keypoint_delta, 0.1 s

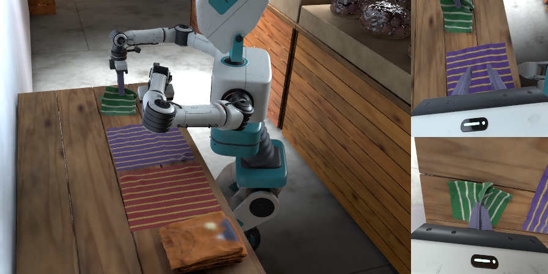R -328 1001 1940, 1 100 0, 31 0 -95, 3. L -162 932 1641, -16 87 47, 95 0 32, 46. Base. Camera 1864, 3 53 85, 100 -6 0

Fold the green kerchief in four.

R500482500498500504502500496 L500500500
